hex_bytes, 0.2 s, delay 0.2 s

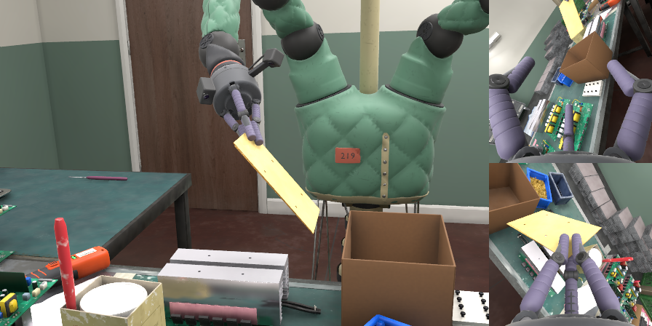R 4 190 832, 22 49 -84, -19 -83 -53, 6. L 488 243 907, -95 7 -30, -26 34 90, 102. Camera 1236, -1 27 96, 100 4 0

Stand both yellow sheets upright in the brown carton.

9FE87684E87D70E6B0FF17FD7FE7FC800800800000
